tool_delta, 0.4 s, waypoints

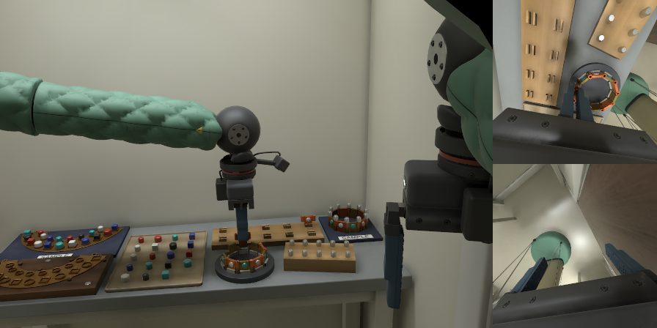R 180 238 332, 0 100 0, 97 0 -26, 110. L -29 385 781, 0 100 0, 4 0 -100, 6. Base. Camera 1256, -2 30 95, 100 6 0

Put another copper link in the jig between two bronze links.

R500500500 L499504506500500500499 B500500500
